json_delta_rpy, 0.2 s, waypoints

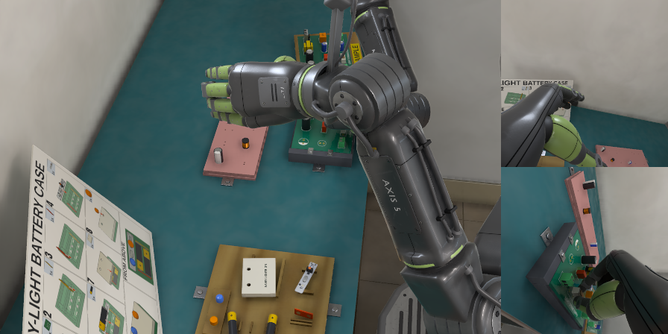R 377 -97 47, 6 -66 -75, 100 0 7, 0, tips 15 35 125, 17 55 126, 7 45 63, -10 43 56, -22 42 51. L 466 283 462, 22 -81 -55, -96 -27 1, 96, tips 15 12 123, 21 -106 124, 4 -106 125, -13 -107 122, -28 -104 102. Base. Camera 310 992 1022, 17 -69 -71, -98 -19 -5

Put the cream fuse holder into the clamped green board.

{"right": {"position": {"x": -0.1, "y": -0.9, "z": -3.7}, "rotation": {"roll": 0.1, "pitch": 0.0, "yaw": 0.0}, "thumb": {"thumb_x": 1.2, "thumb_y": 9.6, "thumb_z": -3.3}, "index": {"index_x": 1.5, "index_y": -10.0, "index_z": -3.3}, "middle": {"middle_x": 0.0, "middle_y": -0.6, "middle_z": -0.1}, "ring": {"ring_x": -0.1, "ring_y": -0.6, "ring_z": 0.2}, "little": {"little_x": 0.4, "little_y": 0.1, "little_z": 0.3}}, "left": {"position": {"x": 0.2, "y": -0.5, "z": 0.4}, "rotation": {"roll": 0.1, "pitch": 0.0, "yaw": 0.0}}, "base": {"forward": 0.1, "left": 0.0, "turn_left": 0.0}}
